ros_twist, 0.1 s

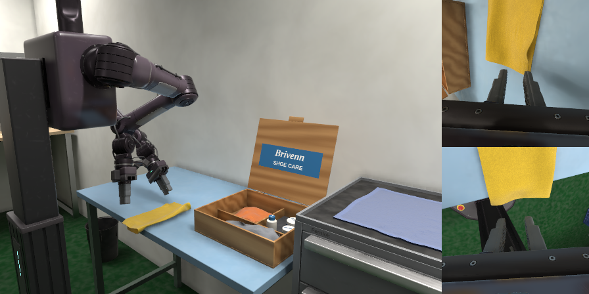R 180 -21 85, -21 -30 -93, -2 -95 31, 28. L 400 16 59, 2 -70 -72, -5 72 -70, 24. Base. Camera -363 -1035 523, 71 68 -21, 69 -72 0

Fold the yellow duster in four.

right_twist: {linear: {x: -0.029, y: -0.032, z: 0.034}, angular: {x: 0.39, y: -0.22, z: -0.43}}
right_gripper: {position: 0.028}
left_twist: {linear: {x: -0.008, y: 0.065, z: 0.048}, angular: {x: 0.25, y: 0.06, z: 0.08}}
left_gripper: {position: 0.024}
cmd_vel: {linear: {x: 0.000, y: 0.000}, angular: {z: 0.00}}
